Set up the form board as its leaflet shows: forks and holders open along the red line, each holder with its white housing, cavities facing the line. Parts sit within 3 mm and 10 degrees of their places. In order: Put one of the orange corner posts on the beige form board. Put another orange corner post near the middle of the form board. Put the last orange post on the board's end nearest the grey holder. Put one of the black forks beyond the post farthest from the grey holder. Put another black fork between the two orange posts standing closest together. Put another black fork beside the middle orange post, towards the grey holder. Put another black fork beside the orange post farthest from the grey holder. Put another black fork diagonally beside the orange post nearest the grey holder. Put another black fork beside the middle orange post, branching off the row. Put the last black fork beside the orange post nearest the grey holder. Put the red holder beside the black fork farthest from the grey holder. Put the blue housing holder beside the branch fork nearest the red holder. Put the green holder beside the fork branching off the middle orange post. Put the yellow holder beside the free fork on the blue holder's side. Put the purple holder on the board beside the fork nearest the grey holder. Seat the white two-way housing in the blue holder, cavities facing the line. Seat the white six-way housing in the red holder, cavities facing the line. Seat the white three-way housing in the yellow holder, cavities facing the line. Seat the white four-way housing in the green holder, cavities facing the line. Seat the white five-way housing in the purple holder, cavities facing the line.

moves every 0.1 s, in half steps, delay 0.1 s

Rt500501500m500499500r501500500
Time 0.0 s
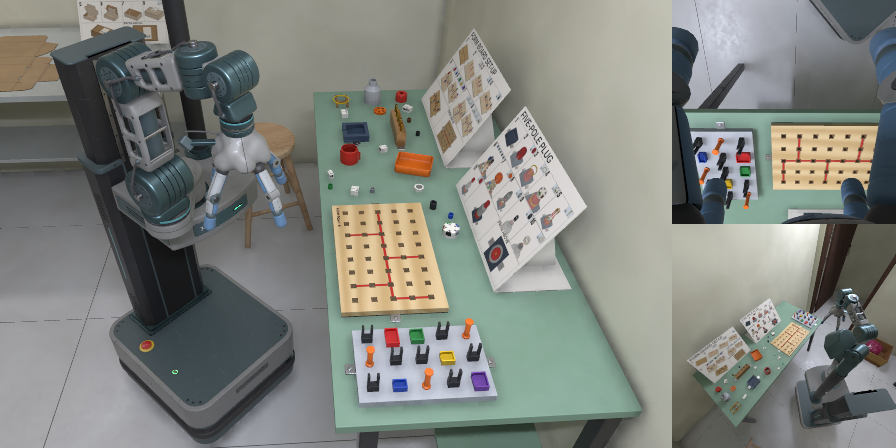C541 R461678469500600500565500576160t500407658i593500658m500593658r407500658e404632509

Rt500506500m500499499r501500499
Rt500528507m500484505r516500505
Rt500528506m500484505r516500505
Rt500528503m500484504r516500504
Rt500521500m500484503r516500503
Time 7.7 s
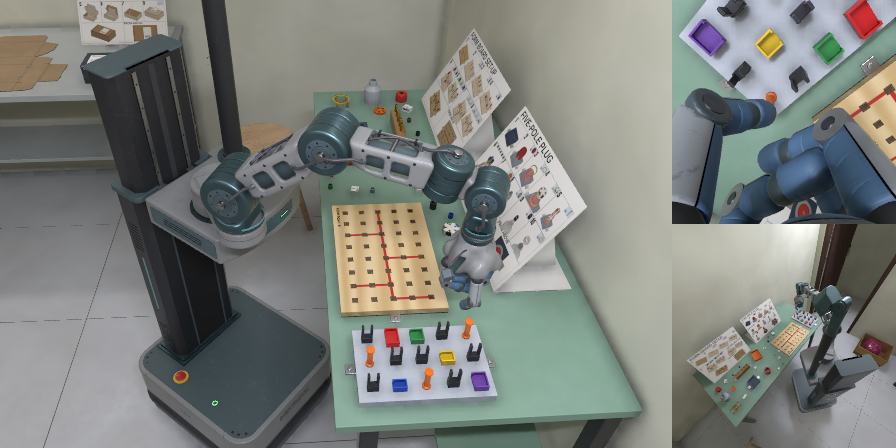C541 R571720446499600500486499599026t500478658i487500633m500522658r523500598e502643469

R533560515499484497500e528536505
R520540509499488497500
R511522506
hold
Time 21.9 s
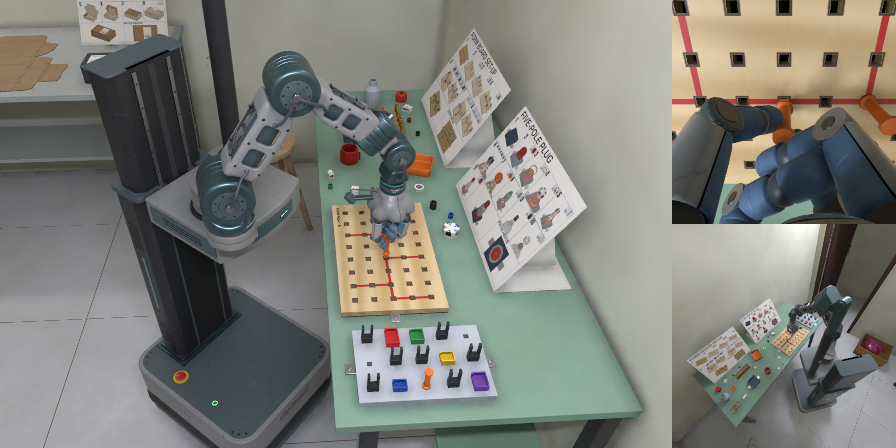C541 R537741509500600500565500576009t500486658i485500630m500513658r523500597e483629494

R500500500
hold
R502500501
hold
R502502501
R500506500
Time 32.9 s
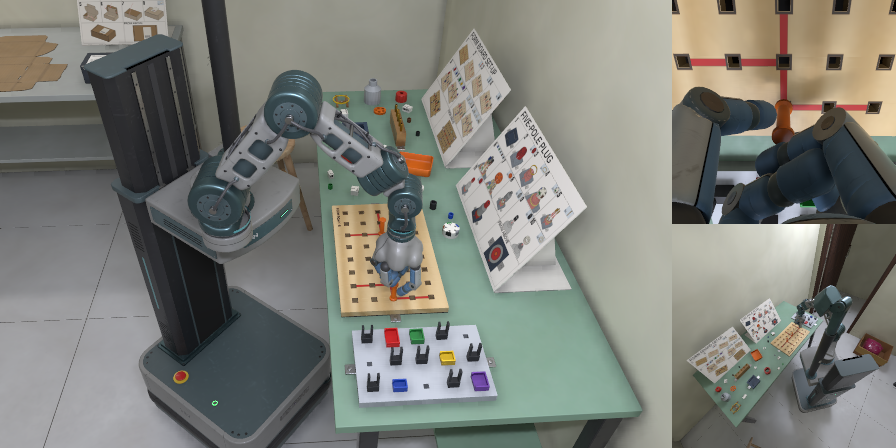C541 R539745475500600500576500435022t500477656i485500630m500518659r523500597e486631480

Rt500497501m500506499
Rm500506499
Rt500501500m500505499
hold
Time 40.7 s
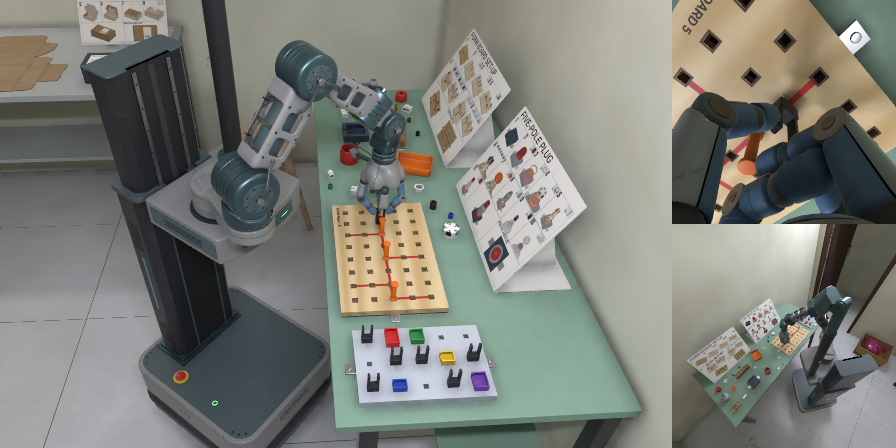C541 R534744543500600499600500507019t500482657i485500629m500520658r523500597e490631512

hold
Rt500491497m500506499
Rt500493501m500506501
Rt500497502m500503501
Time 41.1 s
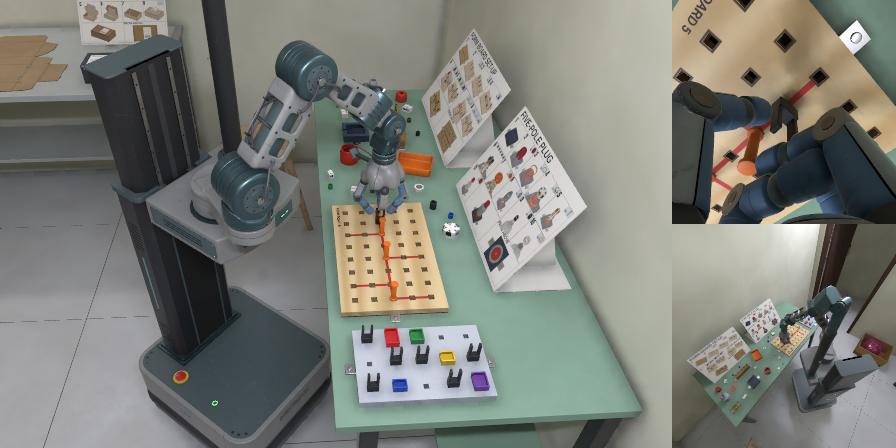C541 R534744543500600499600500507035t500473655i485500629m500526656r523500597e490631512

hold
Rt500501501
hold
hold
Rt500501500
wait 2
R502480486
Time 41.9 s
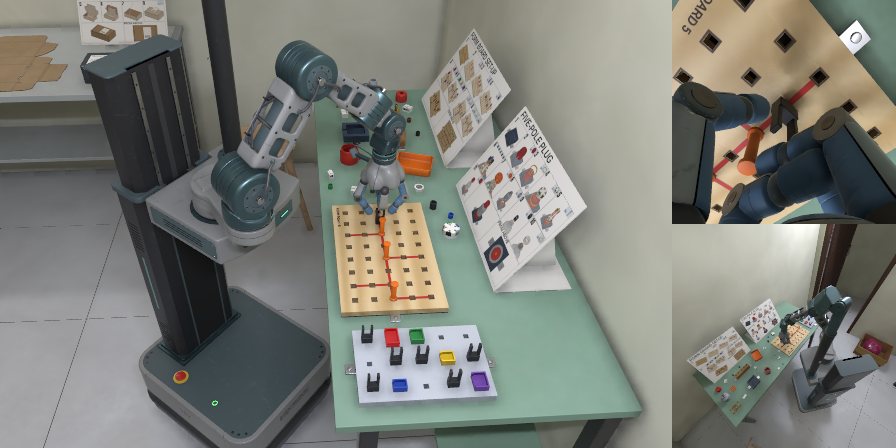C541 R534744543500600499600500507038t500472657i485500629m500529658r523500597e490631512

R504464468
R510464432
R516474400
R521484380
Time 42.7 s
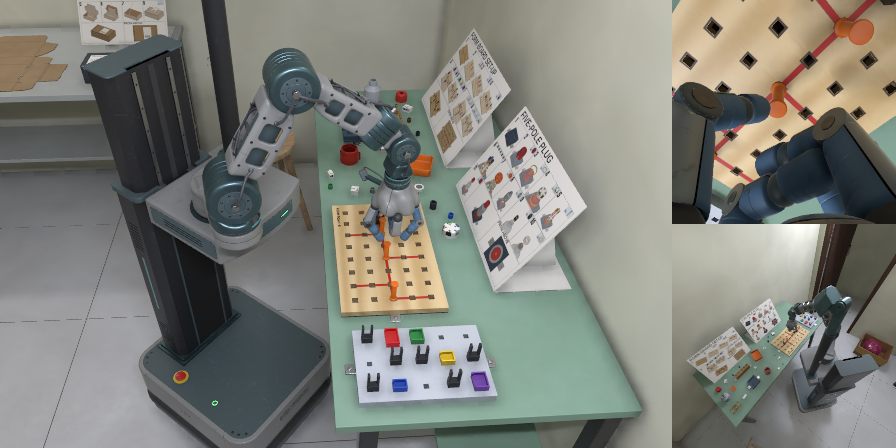C541 R540737505500600500600500507038t500472657i485500629m500529658r523500597e484627494

R522500368
R522500368
R522500370
R520500370e510526444
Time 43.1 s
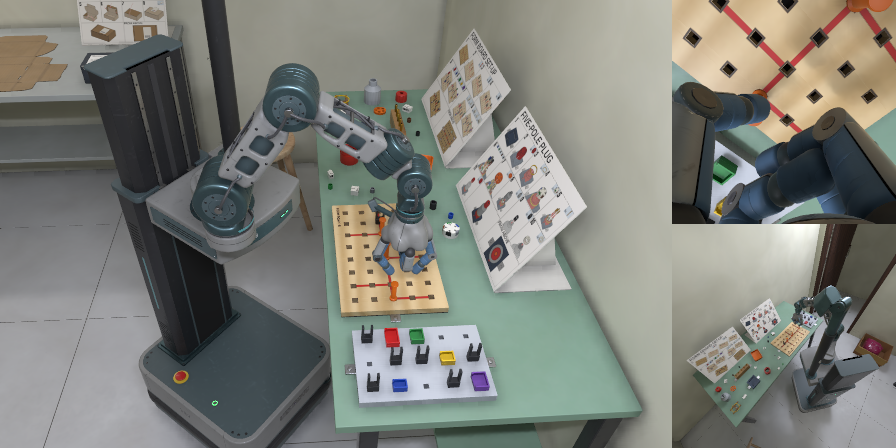C541 R544737477500600500600500507038t500472657i485500629m500529658r523500597e485629482

R520500370
R520504370
R522508377
R519514391
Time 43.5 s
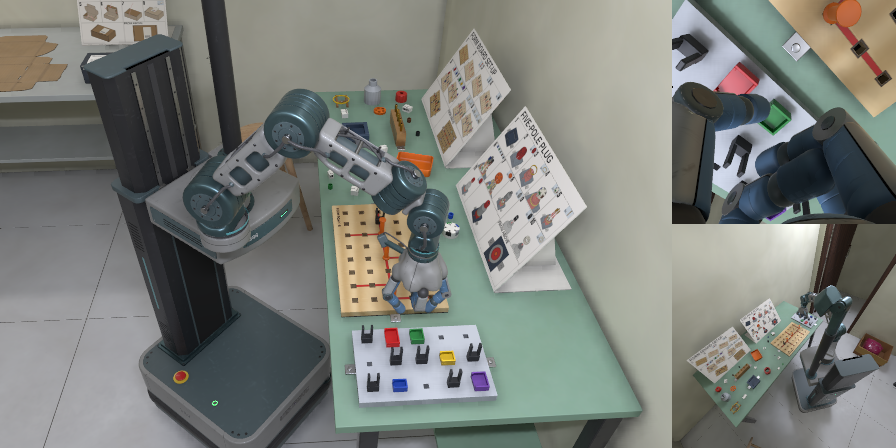C541 R548737449500600500600500507038t500472657i485500629m500529658r523500597e488635470

R514520408
R510530438
R506534468
R504522489
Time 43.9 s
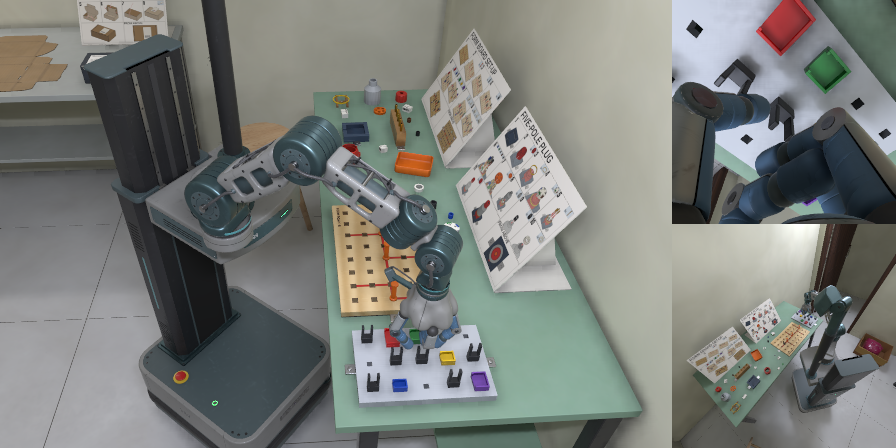C541 R551742432500600500600500507038t500472657i485500629m500529658r523500597e493643461

hold
hold
hold
Rt500508500m500493500
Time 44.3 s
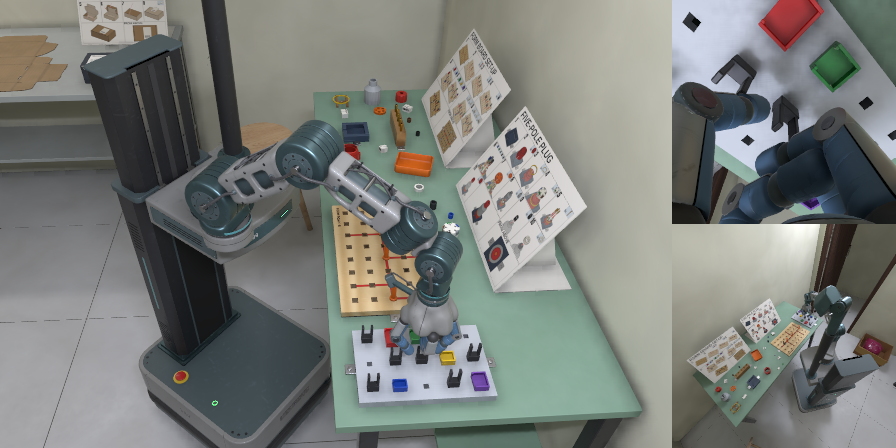C541 R551744431501600500600499507038t500472657i485500629m500529658r523500597e494645460

hold
Rm500493500
hold
hold
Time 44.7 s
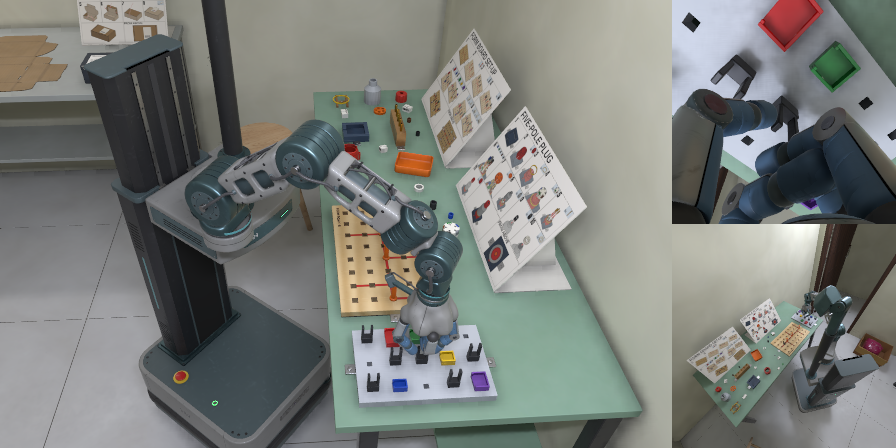C541 R551744431501600500600499507023t500479657i485500629m500522658r523500597e494644460

hold
Rt500501500m500498499
Rm500497499
Rt500502501m500496499
Rt500503501m500495499
Rt500503500
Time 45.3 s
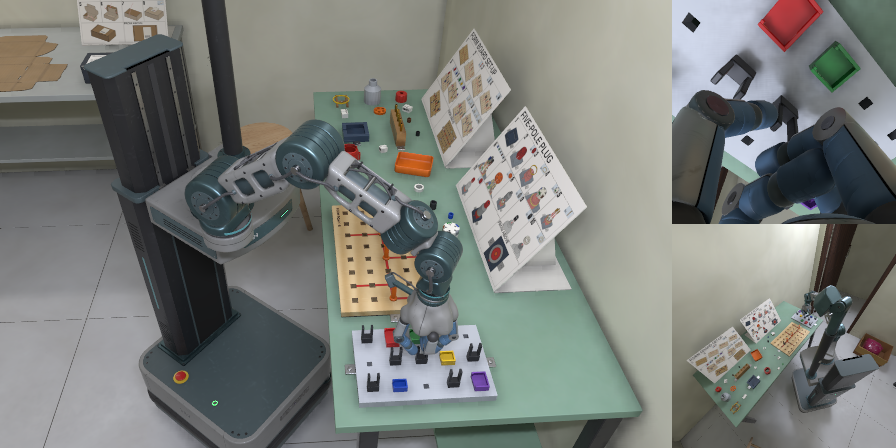C541 R551744431501600500600499507021t500480658i485500629m500520658r523500597e494644460

Rt500503499
Rt500502498m500496498
R499488502t500502496m500495497
R501464504
R498438520
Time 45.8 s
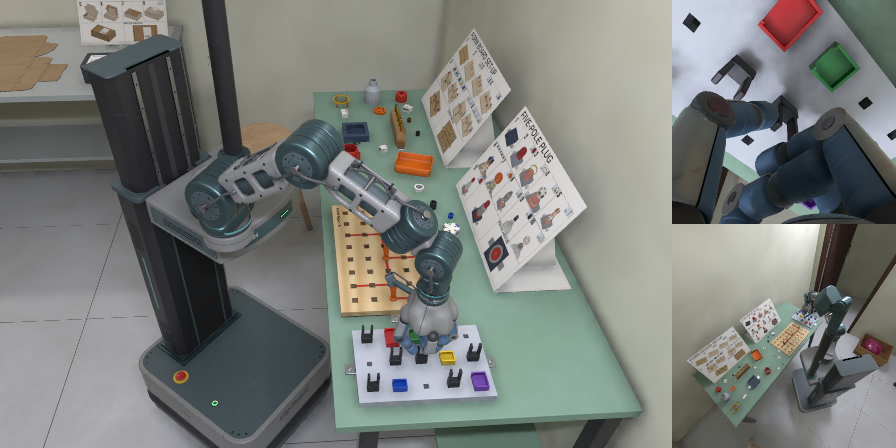C541 R551743432501600500600500507021t500480657i485500629m500520658r523500597e493644460

R492420544
R486422573
R482440599
R480464618
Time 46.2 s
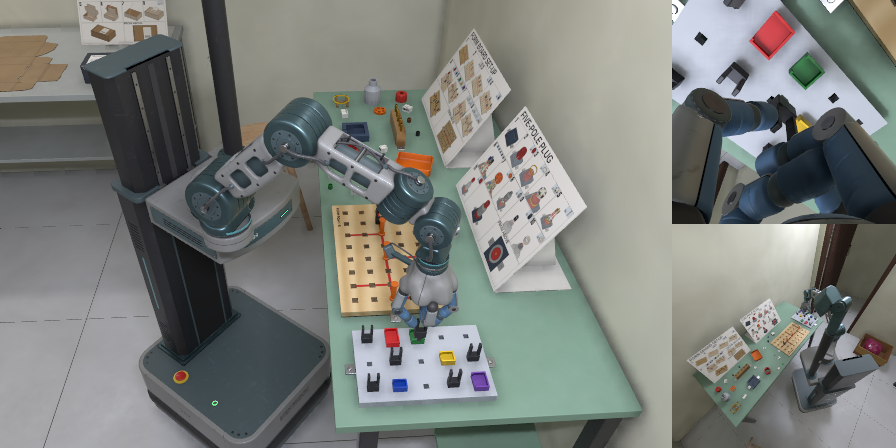C541 R550728440501600499600499507021t500480656i485500629m500519657r523500597e487635466

R478482625e467472550
R476494629
R477498627
R479500628
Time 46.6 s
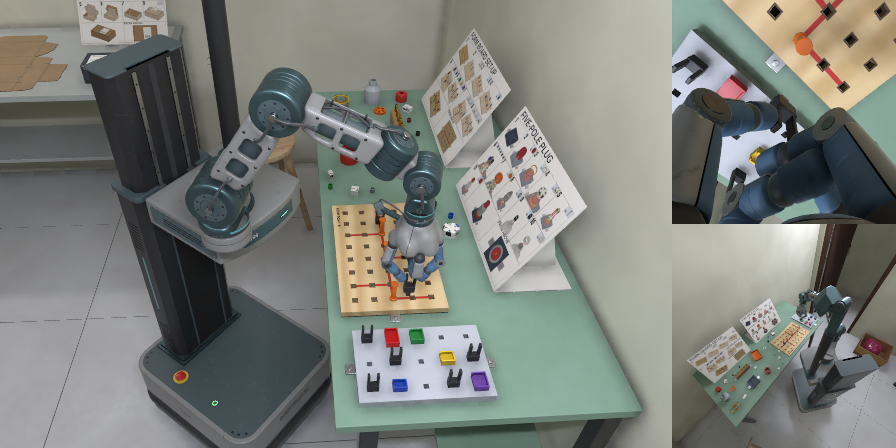C541 R545723466501600499600499507021t500480656i485500629m500519657r523500597e480628478

R477500627
R475502627
R477506627
R481514622
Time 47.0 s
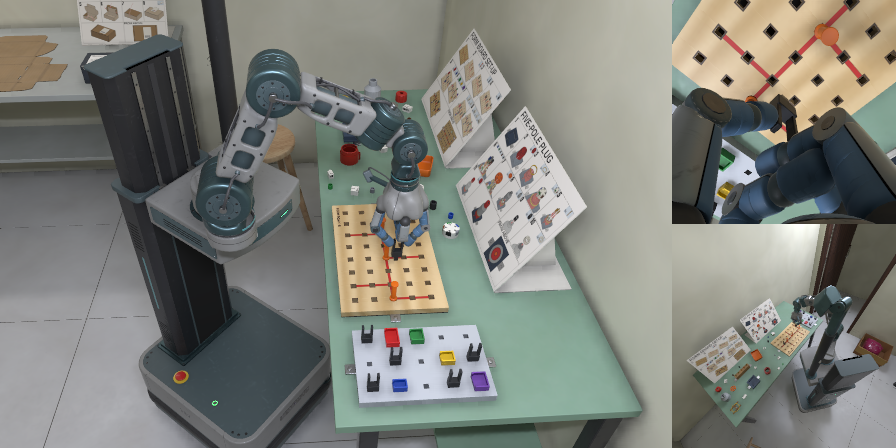C541 R540723493501600499600499507021t500480656i485500629m500519657r523500597e476624487

R480522611
R484536587
R491554554
R496560526
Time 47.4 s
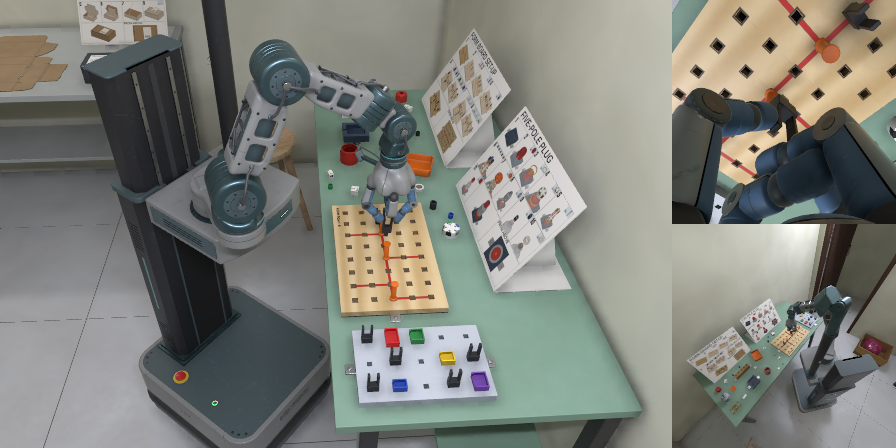C541 R536728517501600499600499507021t500480656i485500629m500519657r523500597e479624496

R497554508
R498536499
R501516498
hold
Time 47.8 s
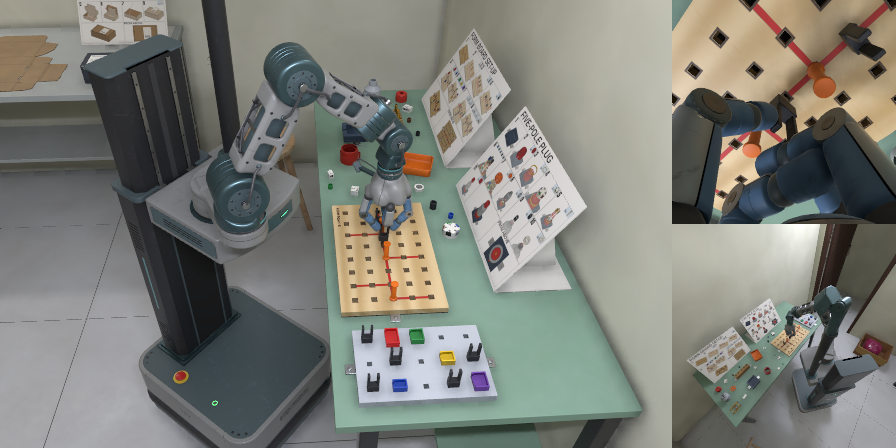C541 R536739520500600499600500507021t500480656i485500629m500519657r523500597e485627499

hold
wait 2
R504500501500498500500
R508500501
R506504500
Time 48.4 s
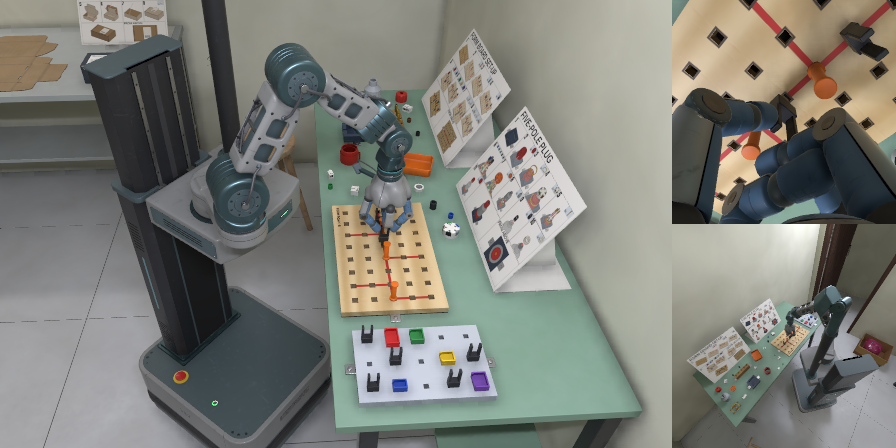C541 R536740520500600500600500508021t500480656i485500629m500519657r523500597e485627499

R502508501e504508501
R499510502e500510500
R500508500
R500504500
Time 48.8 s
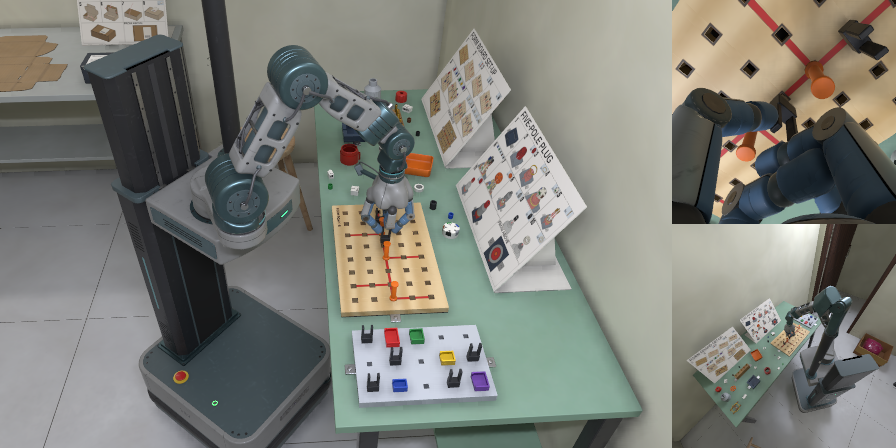C541 R537741520500600500600500508021t500480656i485500629m500519657r523500597e486629500

hold
hold
hold
R498506499
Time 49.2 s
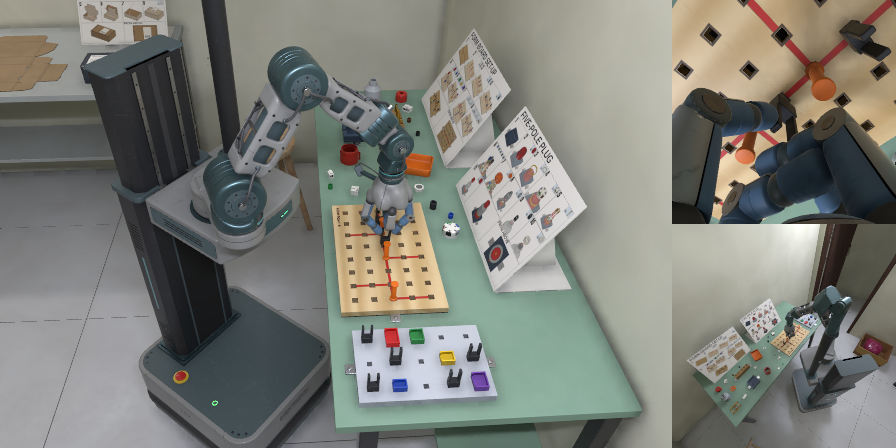C541 R537742520500600500600500508021t500480656i485500629m500519657r523500597e486629500

R498512499
R498514499
R498512499
hold
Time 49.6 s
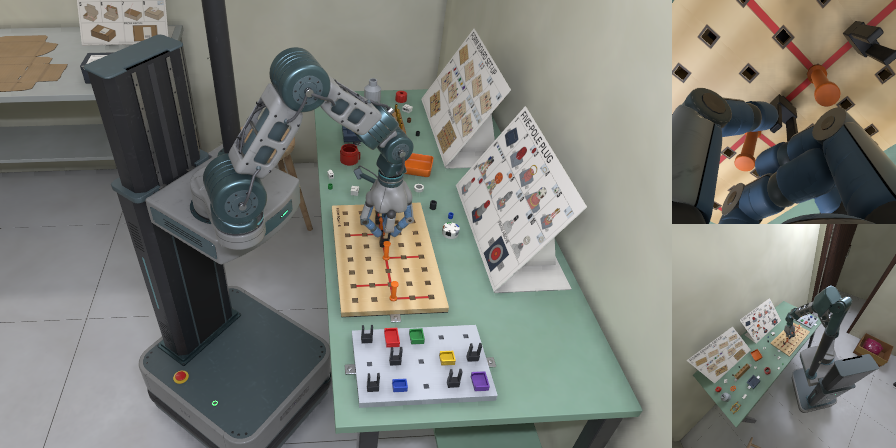C541 R536744520500600500600500508021t500480656i485500629m500519657r523500597e487630500

R498502499
hold
hold
Rt500494500m500506499
Rt500490500
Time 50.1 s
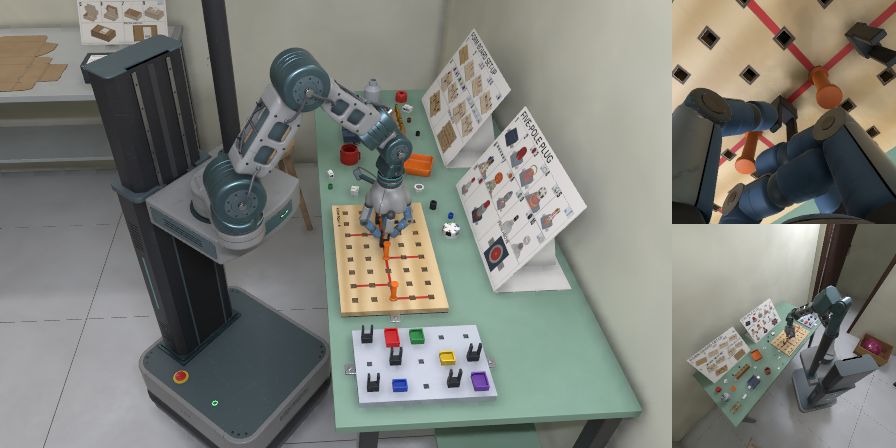C541 R536745520501600500600500508020t500480656i485500629m500519657r523500597e487630500

Rt500488500m500506499
Rt500496501m500507501
R500500500t500501501m500505501
Rt500503501
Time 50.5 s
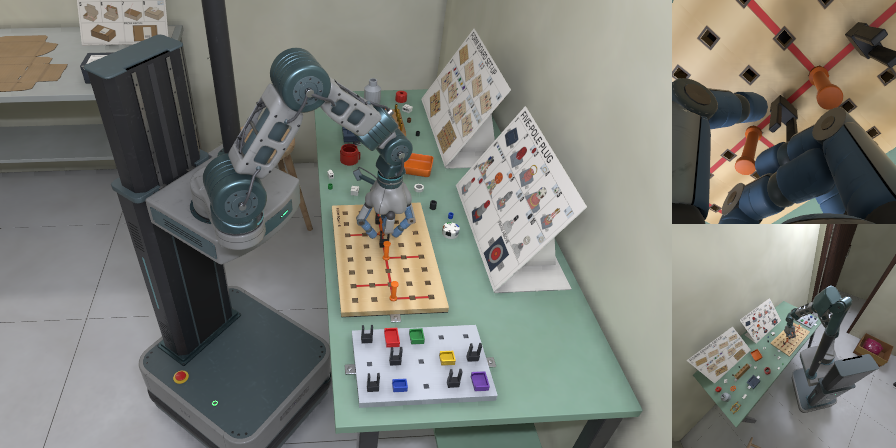C541 R536745520500600500600500508038t500469656i485500629m500526656r523500597e487630500

Rm500501501
hold
hold
R500476494
R500454481
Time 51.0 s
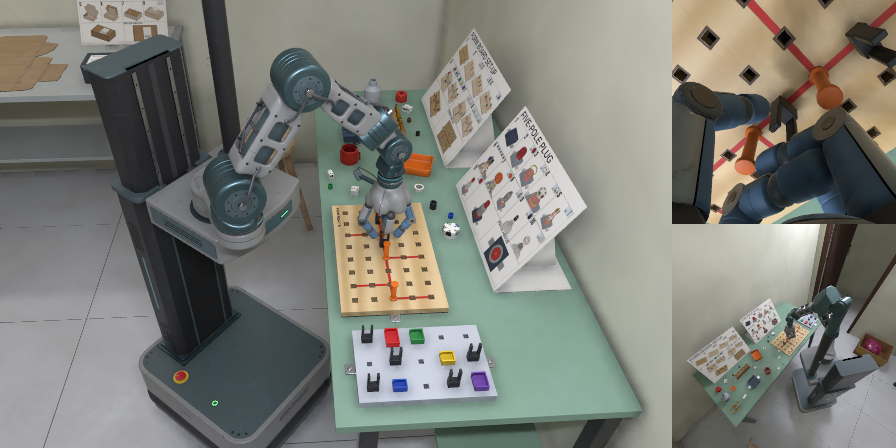C541 R536745520500600500600500508038t500472657i485500629m500529657r523500597e487630500

R500450448
R501460414
R503474389
R503486377
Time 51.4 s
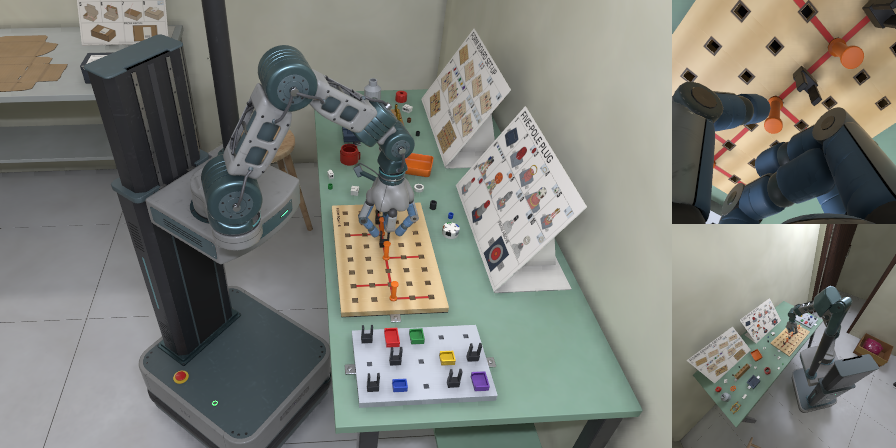C541 R536735510501600500600499508038t500472657i485500629m500529657r523500597e481626494

R502494372
R502498372
R502500372
R502500372
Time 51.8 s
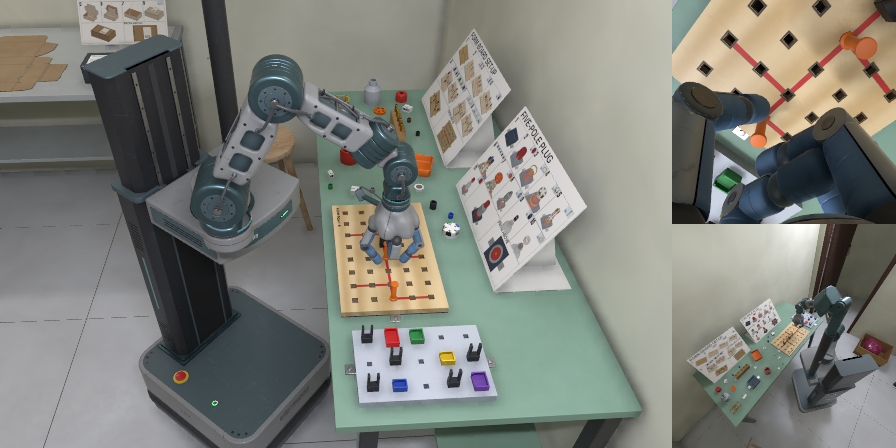C541 R537733483500600500600500508038t500472657i485500629m500529657r523500597e478626483

R502502374
R502502374
R503506375
R502514379
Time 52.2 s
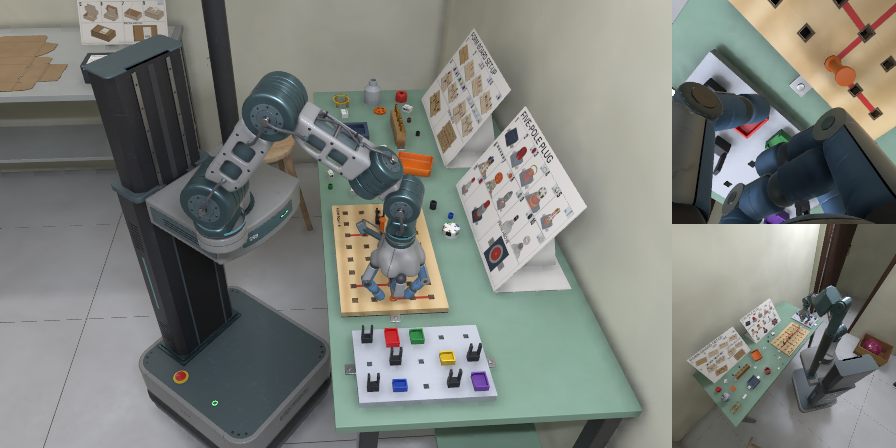C541 R537734456500600500600500508038t500472657i485500629m500529657r523500597e478629472

R501526395e515536448
R502534418e514538456
R501540452498502499500
R502540480
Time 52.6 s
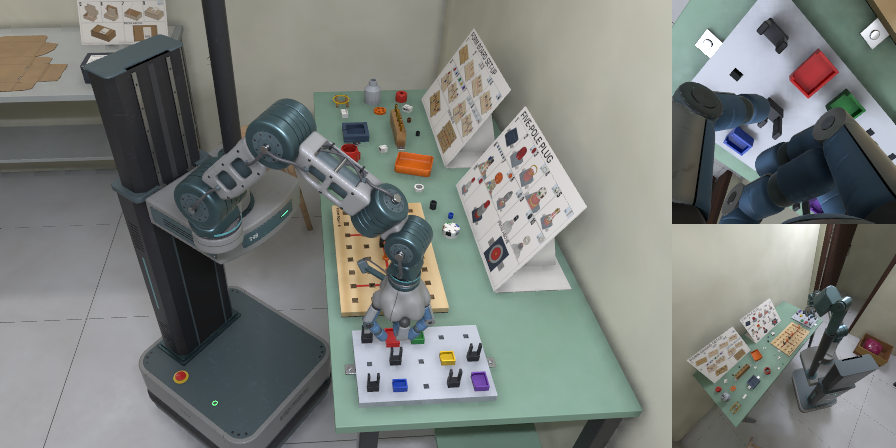C541 R537739433500600500600500508038t500472657i485500629m500529657r523500597e482637461

R501524496
R500508500
hold
hold
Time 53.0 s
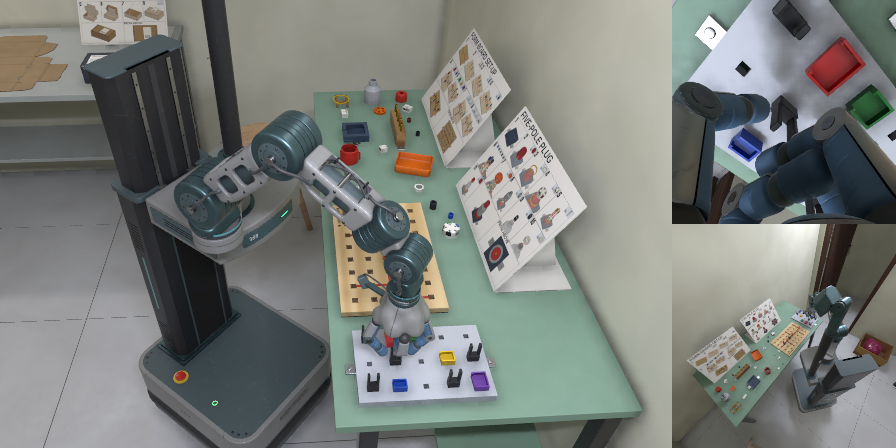C541 R537744430500600500600500507038t500472657i485500629m500529657r523500597e484639459

hold
Rt500508501m500494501
hold
Rt500507500m500493500
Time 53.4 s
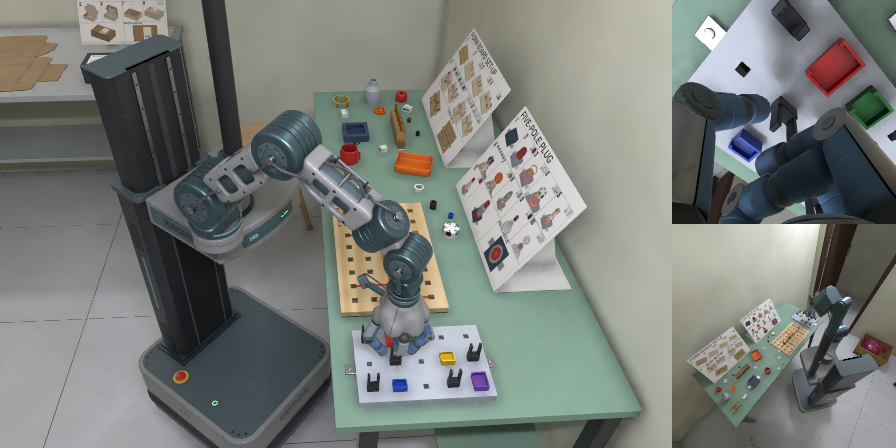C541 R537744431500600500600500507035t500473657i485500629m500528658r523500597e484639459

Rm500495499
hold
hold
Rm500497500
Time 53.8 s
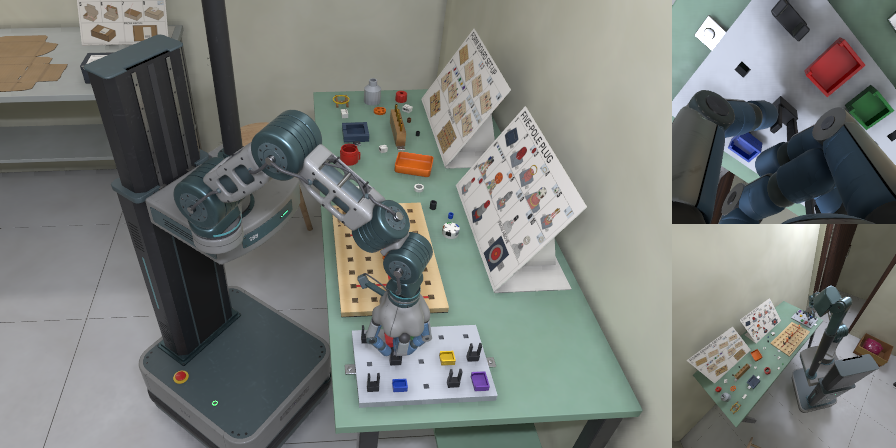C541 R537744431500600500600500507023t500480658i485500629m500521658r523500597e484639459

Rm500496499
Rt500501499m500496499
Rm500496499
Rt500502499
Rm500496498
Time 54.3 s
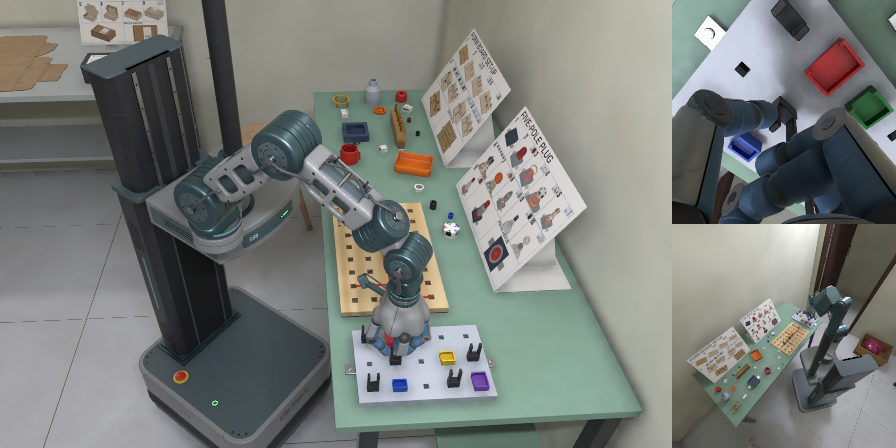C541 R537744431500600500600500507021t500479657i485500629m500519658r523500597e484639459

Rt500504499m500497498
R500486500
R500460500
R500436513
R499422534
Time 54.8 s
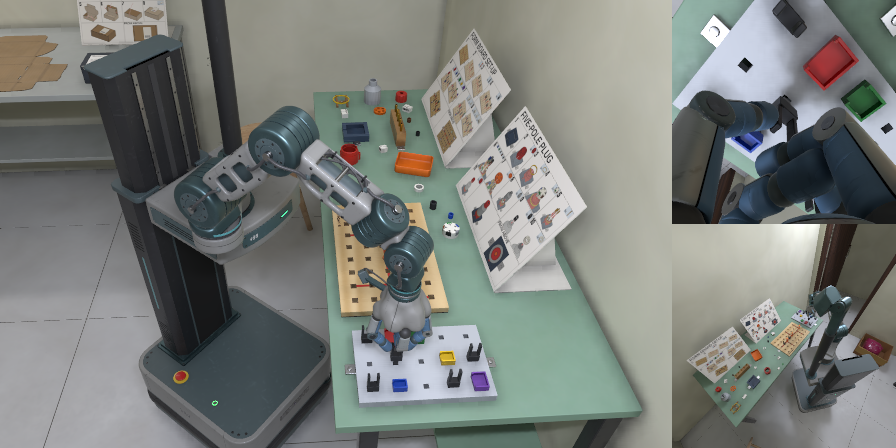C541 R537739431501600499600500507021t500481657i485500629m500520658r523500597e482638460

R501426568
R501442599
R500464620
R500482628
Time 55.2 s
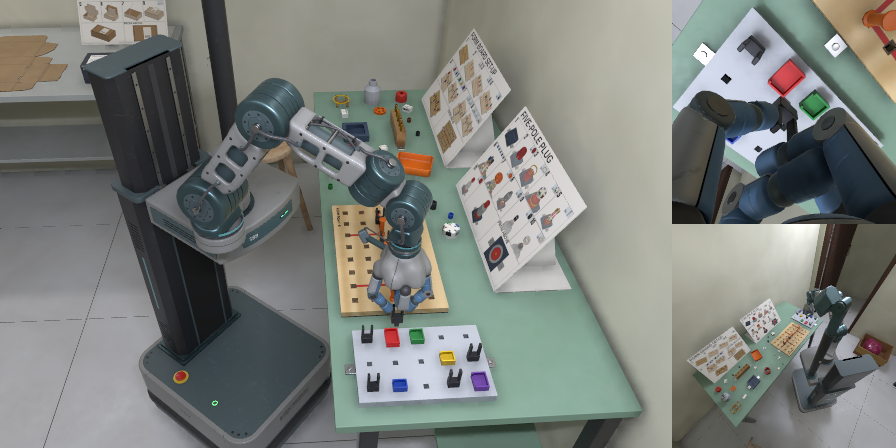C541 R537725447501600499600499507021t500481657i485500629m500520658r523500597e476629469

R501496631
R500502633
R499510630
R500522626
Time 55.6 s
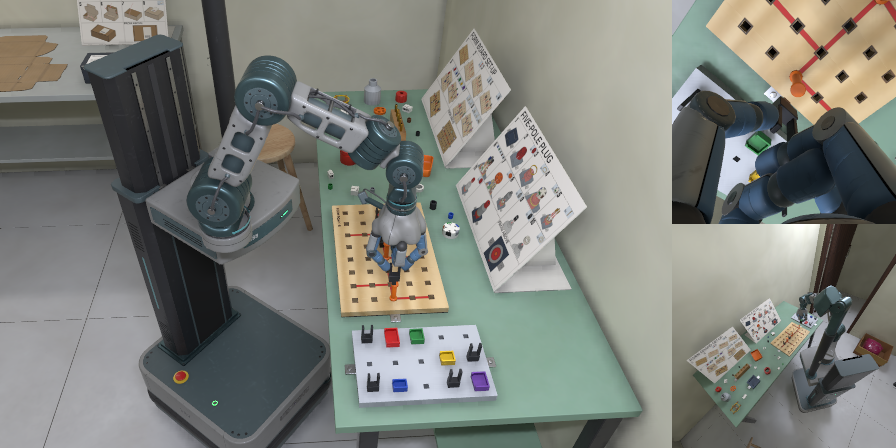C541 R538724475501600499600499507021t500481657i485500629m500520658r523500597e474625480

R500540609502498501500
R500556584e531518527
R500562552
R499554523
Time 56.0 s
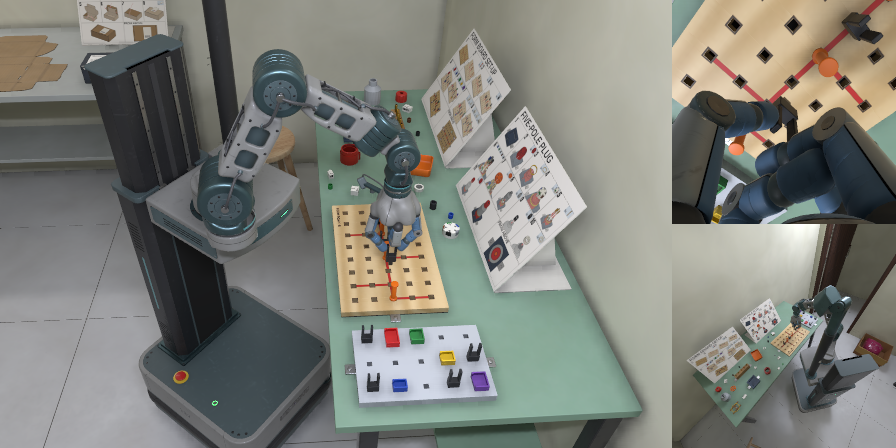C541 R538733496500600499600500508021t500481657i485500629m500520658r523500597e478625488

R501538509
R500518500
hold
hold
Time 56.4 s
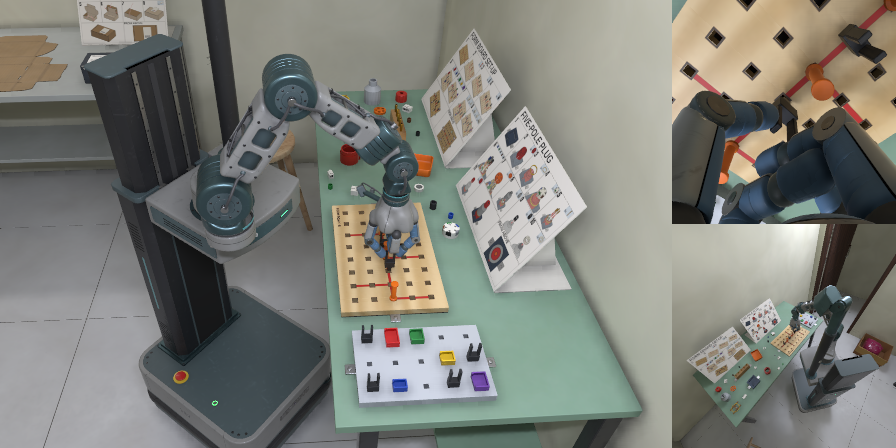C541 R538740498500600500600500508021t500481657i485500629m500520658r523500597e483628489

hold
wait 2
R500502500
R499506502
R499508502
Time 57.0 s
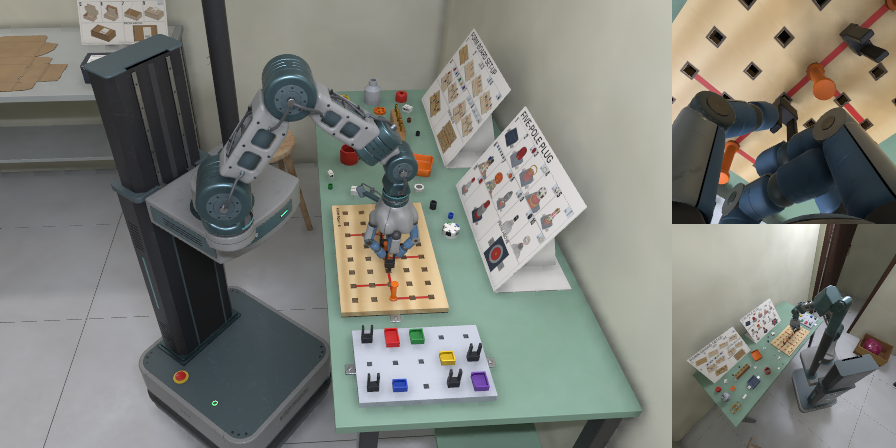C541 R538740498500600500600500508021t500481657i485500629m500520658r523500597e483628489

R500508500
hold
hold
R500500500
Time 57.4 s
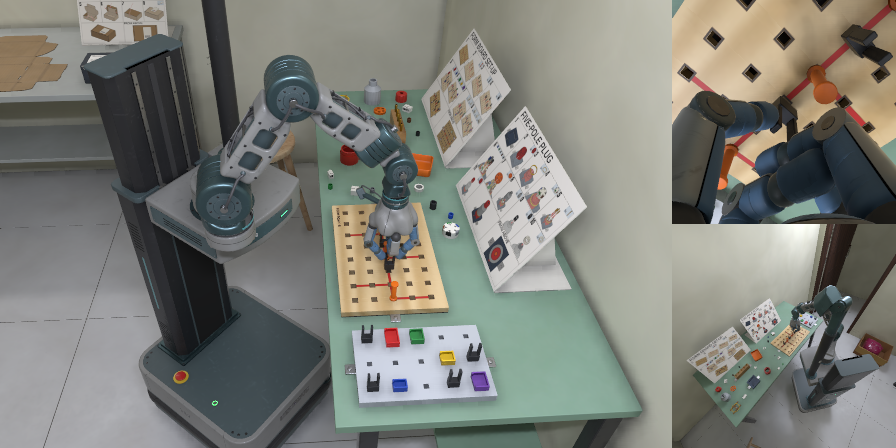C541 R538742498500600500600500508021t500481657i485500629m500520658r523500597e484629489

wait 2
R498506499
R498512499
R500514500
R500512500
hold
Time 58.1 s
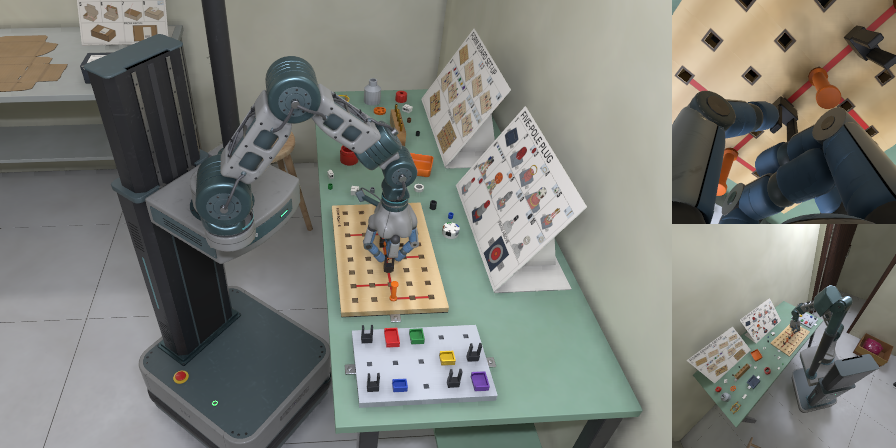C541 R537744498500600500600500508021t500481657i485500629m500520658r523500597e485629490

hold
hold
Rt500489500m500507500
Rt500490498m500506499
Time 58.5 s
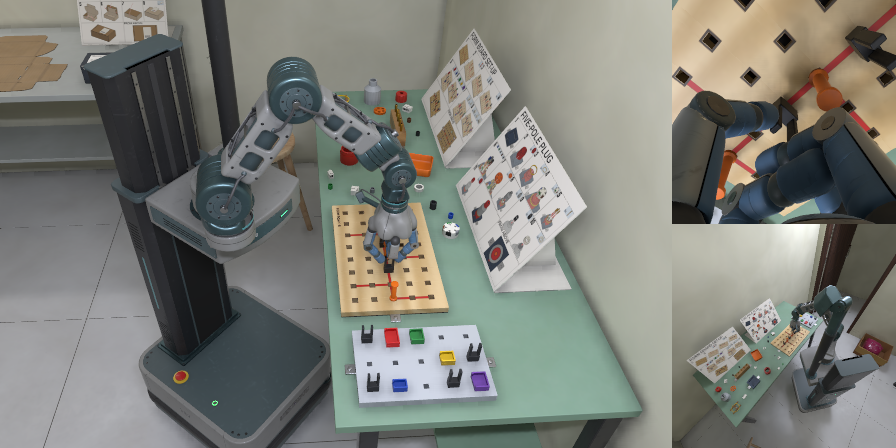C541 R537744498500600500600500508021t500480657i485500629m500520657r523500597e485630490

Rt500490498m500506499
Rt500496500m500505500
Rt500500502m500503501
hold
